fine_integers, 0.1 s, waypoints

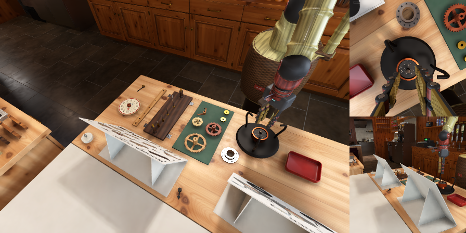R 509 148 169, 0 0 -100, -29 -96 0, 31. Base. Camera 1071 211 810, -41 -47 -78, -68 73 -8
50869,14759,16874,-31074,4523,-74,3148,0,0,0

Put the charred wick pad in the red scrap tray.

49380,15217,16193,-31104,4389,-60,3149,-2,0,1
